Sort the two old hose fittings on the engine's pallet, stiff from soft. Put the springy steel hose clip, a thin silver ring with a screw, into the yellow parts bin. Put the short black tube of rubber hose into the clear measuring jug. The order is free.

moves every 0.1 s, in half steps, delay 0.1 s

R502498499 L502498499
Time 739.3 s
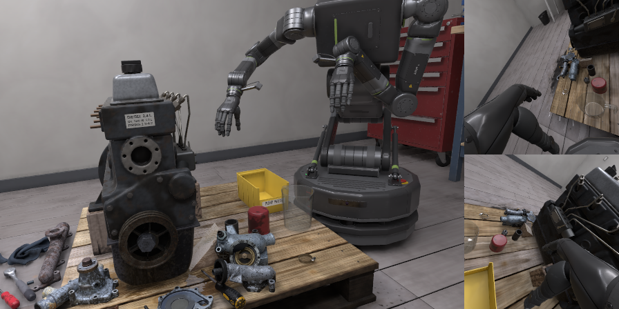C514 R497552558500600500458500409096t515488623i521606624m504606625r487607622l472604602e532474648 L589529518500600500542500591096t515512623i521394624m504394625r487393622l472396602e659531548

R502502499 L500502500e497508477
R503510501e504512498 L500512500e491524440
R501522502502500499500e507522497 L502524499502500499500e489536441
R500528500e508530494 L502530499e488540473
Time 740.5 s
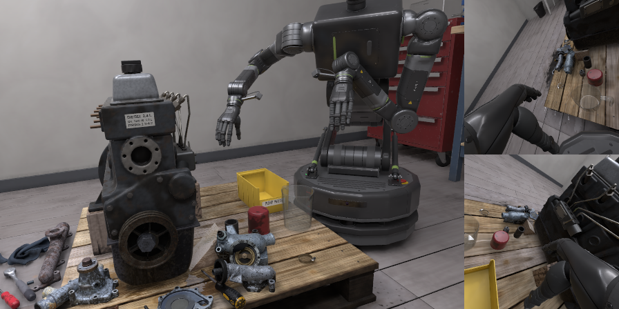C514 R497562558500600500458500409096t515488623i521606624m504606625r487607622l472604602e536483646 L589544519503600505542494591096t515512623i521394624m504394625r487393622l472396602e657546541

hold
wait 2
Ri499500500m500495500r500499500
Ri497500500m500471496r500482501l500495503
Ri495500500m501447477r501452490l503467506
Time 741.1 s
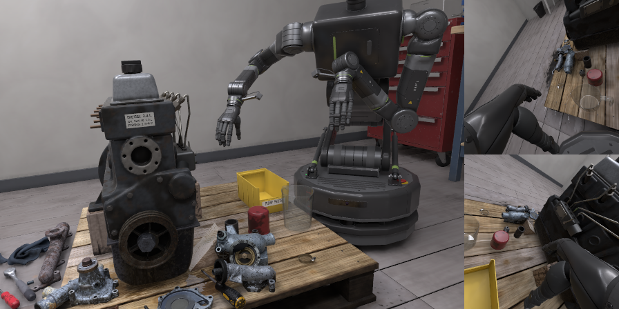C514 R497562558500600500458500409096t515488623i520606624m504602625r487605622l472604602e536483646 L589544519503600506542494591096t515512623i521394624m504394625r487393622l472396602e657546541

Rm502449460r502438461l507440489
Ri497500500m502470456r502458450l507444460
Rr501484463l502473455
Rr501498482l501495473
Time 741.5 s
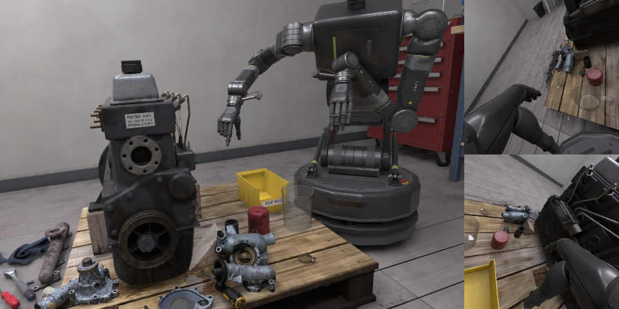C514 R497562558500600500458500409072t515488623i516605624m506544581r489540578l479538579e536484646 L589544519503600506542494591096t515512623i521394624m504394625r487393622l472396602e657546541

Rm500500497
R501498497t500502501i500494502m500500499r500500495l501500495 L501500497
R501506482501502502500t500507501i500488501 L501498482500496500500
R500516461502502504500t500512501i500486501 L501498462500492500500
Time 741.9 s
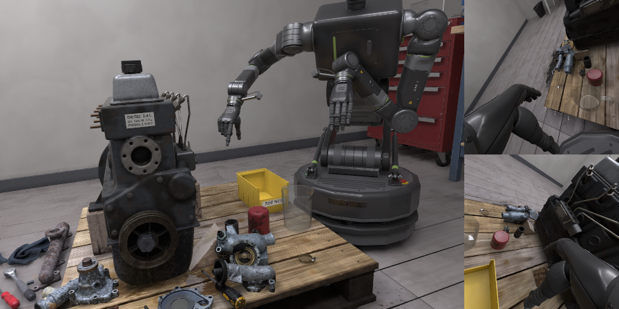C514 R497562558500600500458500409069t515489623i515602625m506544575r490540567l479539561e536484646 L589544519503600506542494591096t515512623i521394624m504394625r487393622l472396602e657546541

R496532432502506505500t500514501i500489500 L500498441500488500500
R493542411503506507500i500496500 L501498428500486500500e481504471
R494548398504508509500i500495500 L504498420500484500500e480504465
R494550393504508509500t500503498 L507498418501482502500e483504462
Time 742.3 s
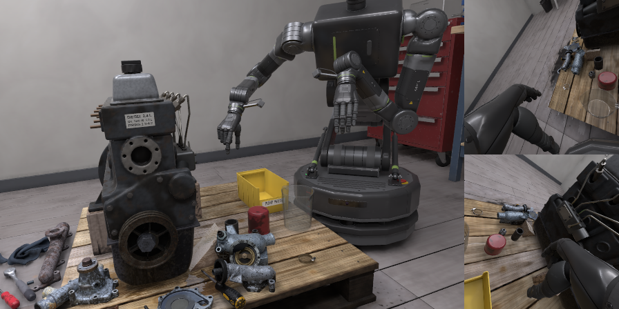C514 R496569544497600502455500411047t515504625i515588626m506544574r490540566l479539559e532499639 L589544507503600506534493594096t515512623i521394624m504394625r487393622l472396602e655546538

R495550391504508509500t500498500i500498500 L512498418498482501500e487504462
R493548391504508509500t500511500i500487499m500500498r500501499l500500499 L517498420498484501500e492502462
R494548393503508507500t500504500i500499500m500500499r500501500l500501500 L522498422498484501500e495502463
R493548391503508507500t500502500m500500501 L525498423500484500500e498502461
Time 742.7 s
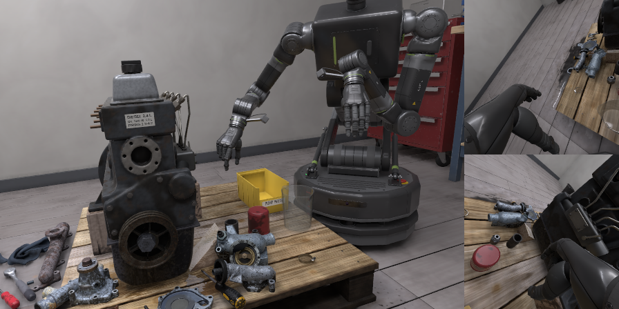C514 R495580523491599506450501414037t515509625i515579625m506544573r490540565l479539559e528521621 L591544491502600506523493597096t515512623i521394624m504394625r487393622l472396602e652547531

R496548392504508509500t500499499m500500501r500500501l500500501 L528498424500484500500e500502461
R495548391502508510500 L531498427500484500500e503500462
R496552392504508509500 L533498435498486501500e506502464
R495554395504508509500 L527498448498488501500e507500471
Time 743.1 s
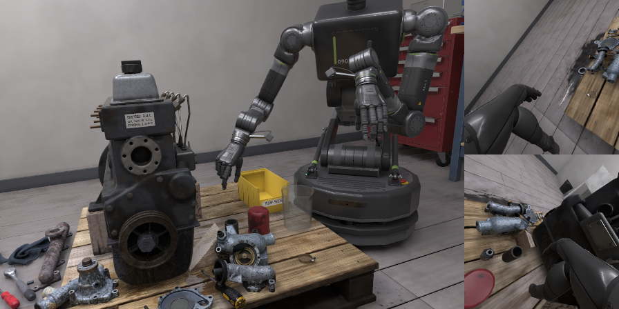C514 R493590502486599510445501416039t515510624i515584626m506544574r490540566l478539560e530536598 L597544476501600507513493599096t515512623i521394624m504394625r487393622l472396602e652547523

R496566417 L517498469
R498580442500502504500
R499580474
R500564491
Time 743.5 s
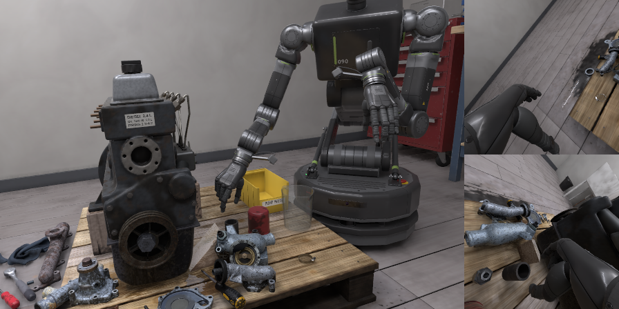C514 R493604487483598512443501418039t515510624i515584626m506544574r490540566l478539560e534542577 L599544471500600506509494599096t515512623i521394624m504394625r487393622l472396602e653547519

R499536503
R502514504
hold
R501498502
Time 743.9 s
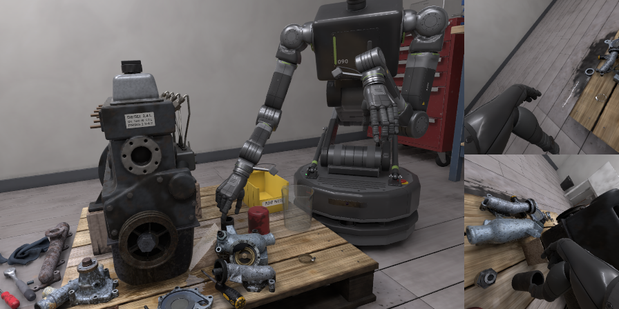C514 R493611487483598512443500418039t515510624i515584626m506544574r490540566l478539560e536543574 L599544471500600506509494599096t515512623i521394624m504394625r487393622l472396602e653547519

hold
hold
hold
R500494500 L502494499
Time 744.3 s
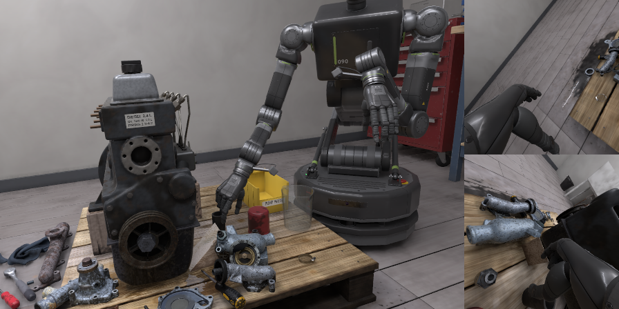C514 R493611487483598512443500418039t515510624i515584626m506544574r490540566l478539560e536543574 L599544471500600506509494599096t515512623i521394624m504394625r487393622l472396602e653547519

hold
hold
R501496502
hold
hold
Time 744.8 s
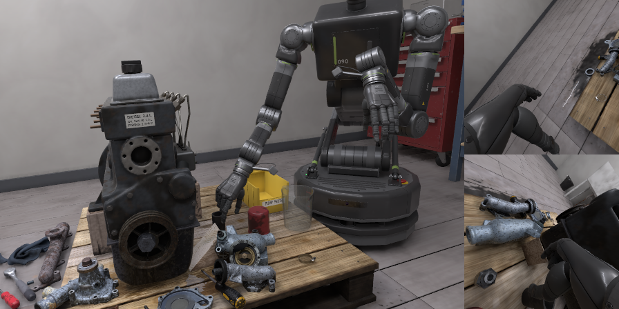C514 R492611487483598512443500418039t515510624i515584626m506544574r490540566l478539560e536543574 L600544471500600506509494599096t515512623i521394624m504394625r487393622l472396602e653547519

R488498518
R475498537
R458498563
R450498575
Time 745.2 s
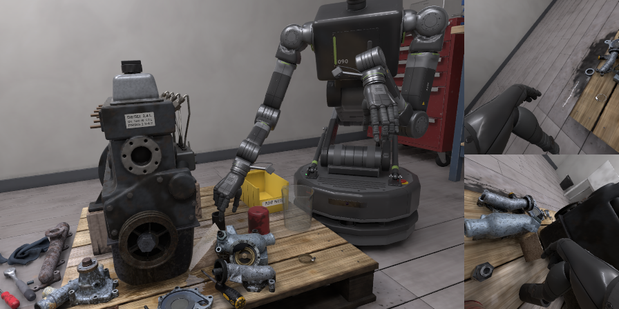C514 R489611491483598512442500418039t515510624i515584626m506544574r490540566l478539560e535543577 L599544471500600506509494599096t515512623i521394624m504394625r487393622l472396602e653547519

R453498571
R463500556
R481512530
R492528512
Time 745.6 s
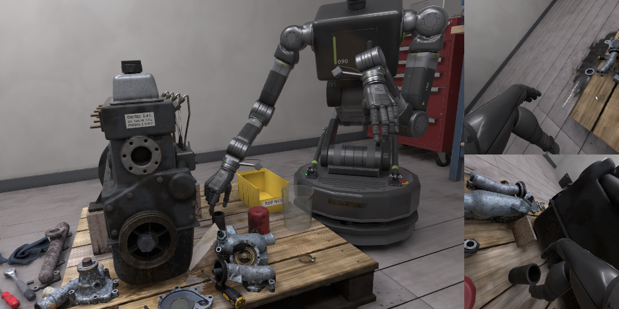C514 R481611504483598512443500418039t515510624i515584626m506544574r490540566l478539560e530539587 L599544471500600506509494599096t515512623i521394624m504394625r487393622l472396602e653547519

R501534502
R502528499
R502516499
hold
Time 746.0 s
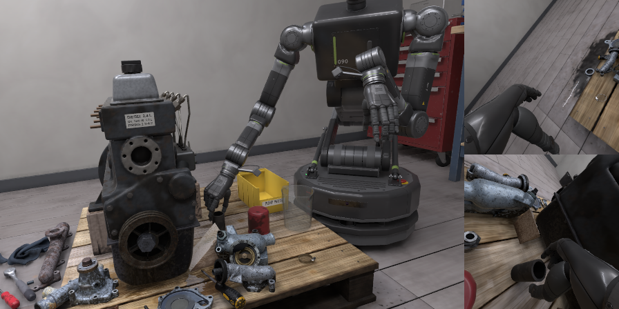C514 R480618504483598512443500418039t515510624i515584626m506544574r490540566l478539560e531540586 L600544471500600506509494599096t515512623i521394624m504394625r487393622l472396602e653547519

hold
hold
Rt500506501i500495500
hold
R501496502t500505500i500495500
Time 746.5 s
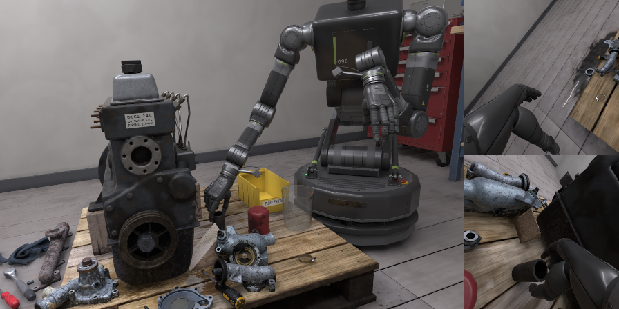C514 R481618504483598512443500418035t515513624i515582626m506544574r490540566l478539560e531540585 L599544471500600506509494599096t515512623i521394624m504394625r487393622l472396602e653547519

Rt500503500i500495500
Rt500503500i500495500
Rt500503500i500495500
Rt500504500i500495500
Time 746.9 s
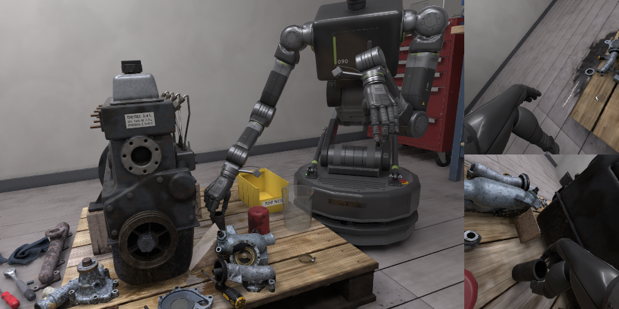C514 R481618504483598512443500418028t515517625i515576626m506544574r490540566l478539560e531540585 L600544471500600506509494599096t515512623i521394624m504394625r487393622l472396602e653547519

Rt500502500i500498500
Rt500507499i500493499m500500498r500500498l501500498
Rt501513498i501488498m500500497r500500497l501500497
R500486500t501515497i502486497m500500497r500500497
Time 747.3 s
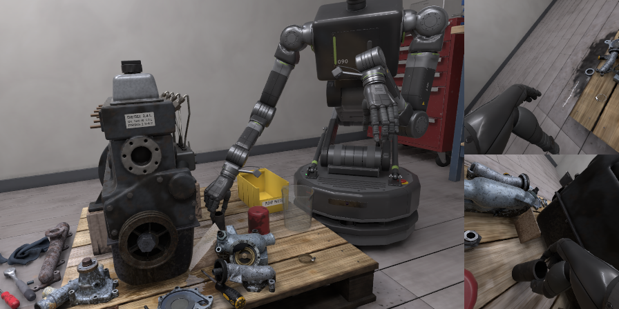C514 R481618504483598512443500418026t515518625i515574626m506544573r490540565l479539559e531540585 L600544471500600506509494599096t515512623i521394624m504394625r487393622l472396602e653547519

R500468500t501516497i502484497m500500497r500500497l501500497
R500440500m500500497r500500497
R502412499m500500497r500500497l501500498
R502392499m500500497r500500497l500500498
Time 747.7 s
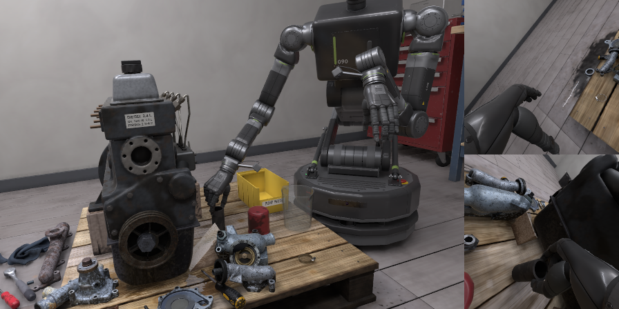C514 R480611504483598512442500418025t515519624i515573626m506544569r490540561l479539555e530539588 L599544471500600506509494599096t515512623i521394624m504394625r487393622l472396602e653547519

R502382499
R508380503m500500497r500501497l500500498
R521378504
R545392508m500500497l500501498
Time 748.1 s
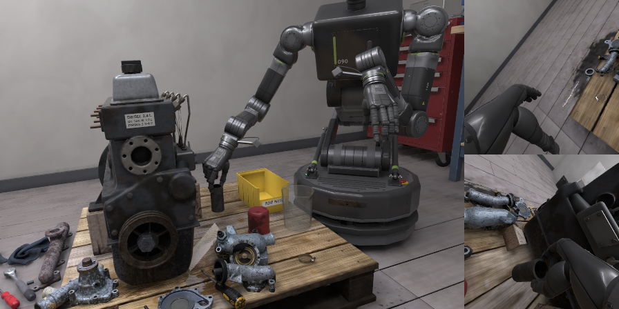C514 R482586505483598511443499418025t515519624i515573626m506544565r490541558l479539553e525534595 L599544471500600506509494599096t515512623i521394624m504394625r487393622l472396602e653547519

R574412513500494500500
R598442518500490500500m500501498r500501499l500501499e516496532
R612466520502488499500e528502534
R619488522502490499500e542508530
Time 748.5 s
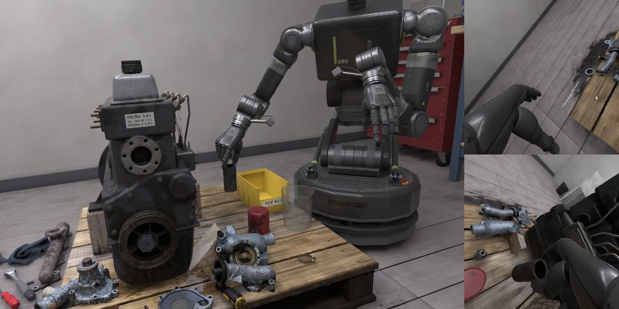C514 R496574507482598510446499416025t515519624i515573626m506544563r490541557l478540551e526533600 L600544471500600506509494599096t515512623i521394624m504394625r487393622l472396602e653547519

R623496520500490500500r499501499l500501499
R621498521500490500500
R621498521500488500500
R621498521502490499500
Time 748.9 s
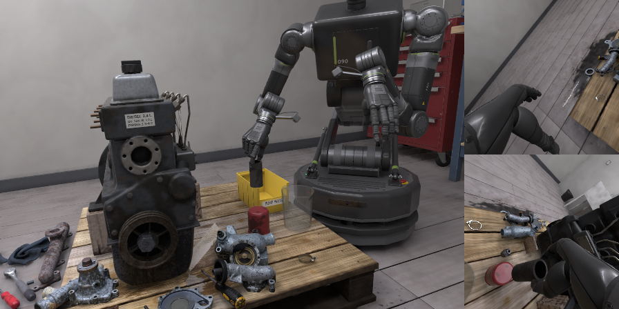C514 R519573511481598510452500412025t515519624i515573626m506545563r490542556l478541551e535535606 L600544471500600506509494599096t515512623i521394624m504394625r487393622l472396602e653547519

R621500521500490500500
R619500522500490500500
R619500522500488500500e561502519
R597506516e548500514 L501498502
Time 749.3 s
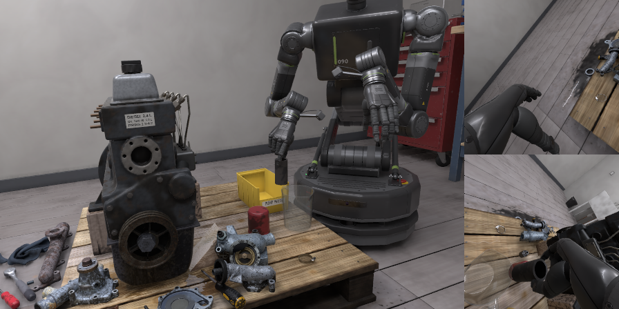C514 R542573515480598508458499409025t515519624i515573626m506545563r490542556l478541551e549536611 L600544471500600506509494599096t515512623i521394624m504394625r487393622l472396602e653547519

R559524511500494500500e529498511
R528530505e514496507
Re503498503
hold
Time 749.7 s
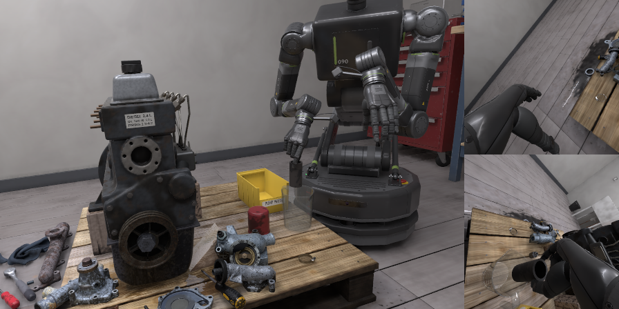C514 R553578517480598508462499408025t515519624i515573626m506545563r490542556l478541551e556536613 L599544471500600506509494599096t515512623i521394624m504394625r487393622l472396602e652547519

R501498502
hold
R501500502
R500516500
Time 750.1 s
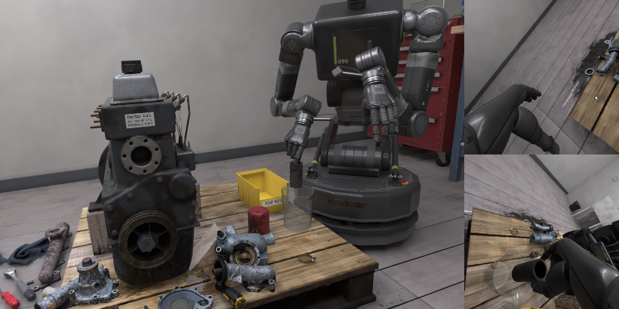C514 R553578517480598508462499408025t515519624i515573626m506545563r490542556l478541551e556536613 L599544471500600506509494599096t515512623i521394624m504394625r487393622l472396602e653547519

R501538502
R501560502
R501576502t502516497r500501500
R500584500
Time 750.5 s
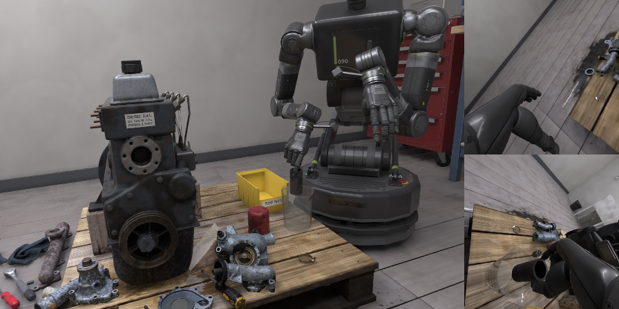C514 R553587518480598508462500408025t515519624i515573626m506545563r490542556l478541551e556535614 L600544471500600506509494599096t515512623i521394624m504394625r487393622l472396602e653547519

R500586500500500500500
R500586500e502510484
R500584500e501512482
R500574500
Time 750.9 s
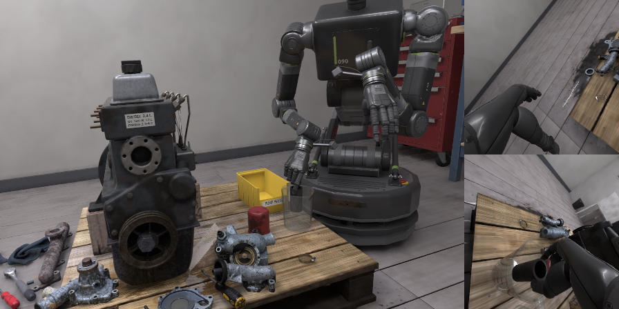C514 R553604517480598508462500408025t515519624i515573626m506545563r490543556l478541551e557537612 L600544471500600506509494599096t515512623i521394624m504394625r487393622l472396602e653547519

R502560499
R501546502
R501534502
R500516500
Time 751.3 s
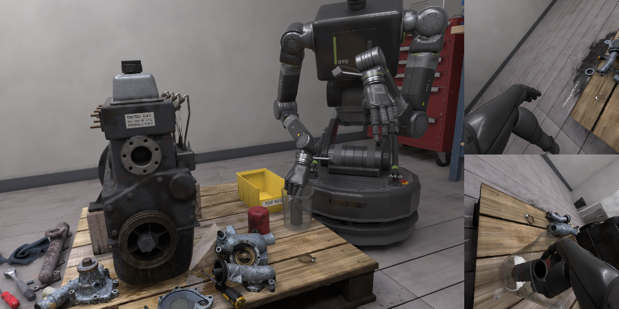C514 R553616518480598508462500408025t515519624i515573626m506545563r490543556l478541551e559539609 L599544471500600506509494599096t515512623i521394624m504394625r487393622l472396602e652547519

hold
hold
Rt502512498i501488498
Rt500504500i500496500
R501500502t500499500i500501500
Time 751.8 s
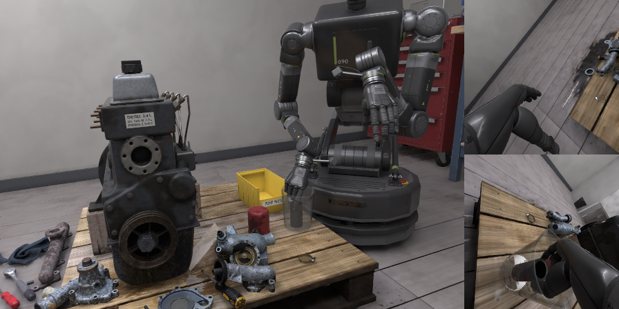C514 R553617517480598508462500408025t515519624i515573626m506545563r490543556l478541551e559539608 L599544471500600506509494599096t515512623i521394624m504394625r487393622l472396602e652547519

Rt500499500i500501500
Rt500499500i500502500
Rt500498500i500502500
Rt500495500i500505500m500500502r500499501l500499501
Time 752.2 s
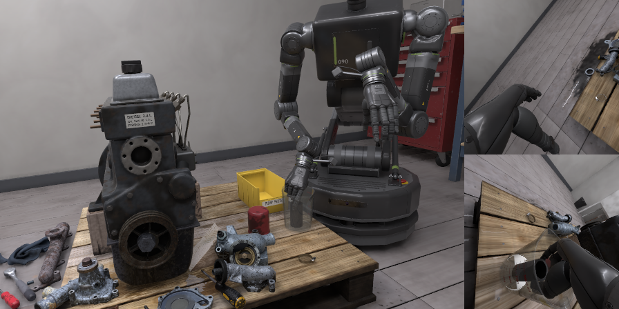C514 R553618518480598508462500408028t515517625i515575626m506545563r490543556l478541551e559539608 L600544471500600506509494599096t515512623i521394624m504394625r487393622l472396602e652547519

Rt500497500m500499506r500500503l501497503
Rt500499500m500498507r500499504l500499504
Rm500499507r500498507l501499503
Rm500500505l501500505
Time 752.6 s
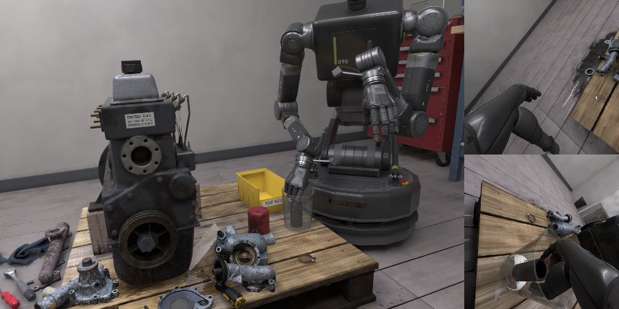C514 R553618518480598508462500408033t515513625i515580626m506543568r490542559l478539553e559539608 L600544471500600506509494599096t515512623i521394624m504394625r487393622l472396602e652547519

Ri500499500m500501504r500499505
Rr500500502l500500503
Rr500500502l500500502
Rr500500501
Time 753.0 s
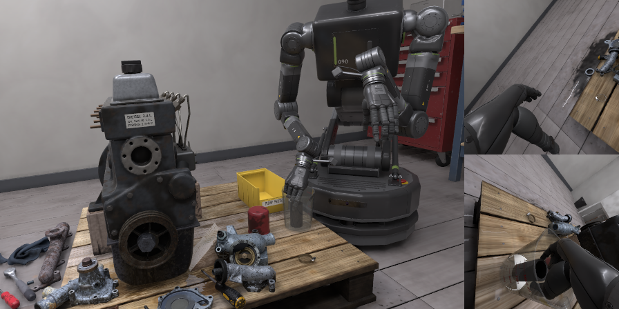C514 R553618518480598508462500408033t515514625i515579626m506544574r490540566l478539559e559539608 L600544471500600506509494599096t515512623i521394624m504394625r487393622l472396602e652547519

R500498500
hold
hold
R499498498
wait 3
R503478501
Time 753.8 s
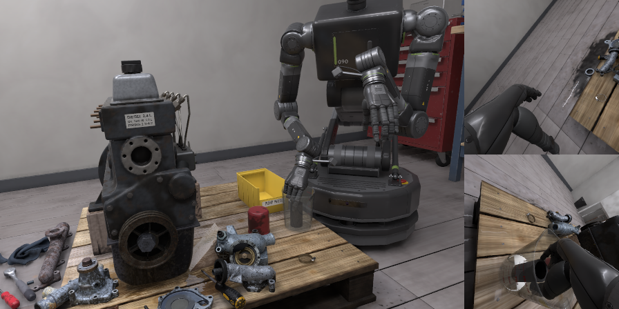C514 R553618517480598508462500408033t515514625i515579626m506544574r490540566l479539559e559539608 L600544471500600506509494599096t515512623i521394624m504394625r487393622l472396602e652547519

R503452503
R503422501
R501404497e484488518
R499396483e482496504
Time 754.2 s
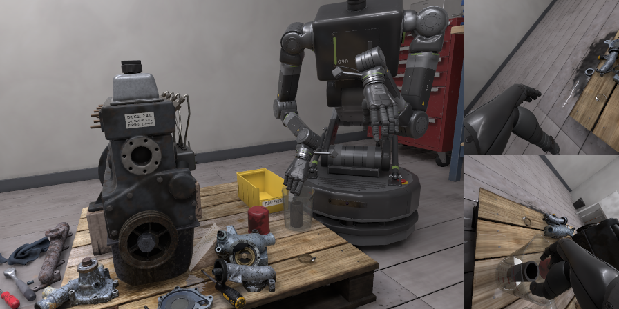C514 R554607517480598508462500408033t515514625i515579626m506544574r490540566l479539559e559538610 L600544471500600506509494599096t515512623i521394624m504394625r487393622l472396602e652547519

R497404464499500498500
R494434433497498493500
R493466405497498488500
R489488387497496488500
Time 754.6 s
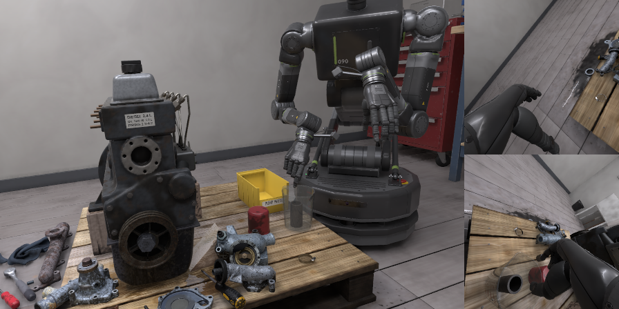C514 R553592508483598506462500407033t515514625i515579626m506544574r490540566l479539559e556539608 L600544471500600506509494599096t515512623i521394624m504394625r487393622l472396602e653547519

R488494385495496489500
R488496385495498489500e482526394
R490498384494498487500e465516391
R491508386494496487500e453506394
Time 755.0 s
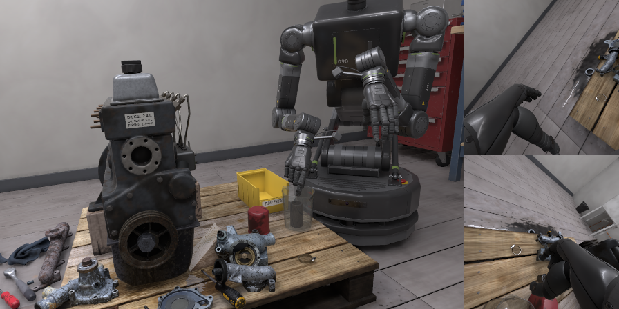C514 R551591486491599504464501407033t515514625i515579626m506544574r490540566l479539559e554546588 L600544471500600506509494599096t515512623i521394624m504394625r487393622l472396602e653547519

R489520391492496486500e458498400
R491546406493498490500e464492413
R495572424497498493500e466488423
R497596453e476490441
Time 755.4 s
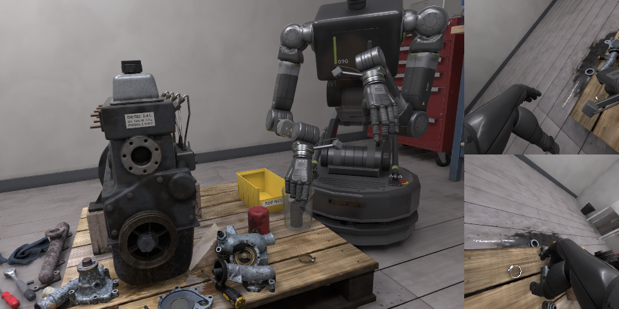C514 R550598465498600501466500406033t515514625i515579626m506544574r490540566l479539559e546546568 L600544471500600506509494599096t515512623i521394624m504394625r487393622l472396602e653547519

R497608477497500499500e499496459
R499614494
R501608502
R502588505
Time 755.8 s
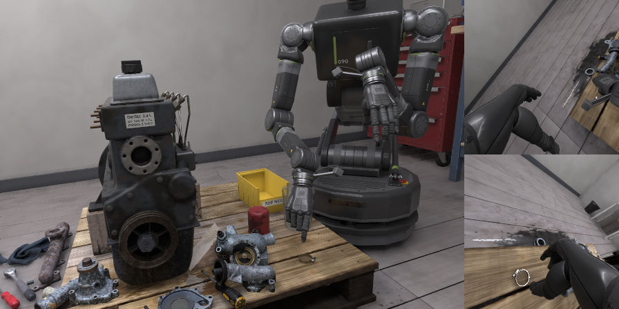C514 R549618460500600500466500406033t515514625i515579626m506544574r490540566l479539559e544545558 L600544471500600506509494599096t515512623i521394624m504394625r487393622l472396602e653547519

R500566504
R501534502
R501512502500500500500
hold
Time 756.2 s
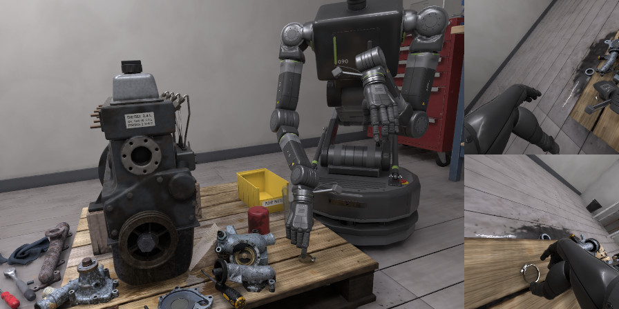C514 R549630460500600500466500406033t515514625i515579626m506544574r490540566l479539559e549545553 L600544471500600506509494599096t515512623i521394624m504394625r487393622l472396602e653547519

hold
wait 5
R502512504t500497500i500503500
R504528505
R504534505
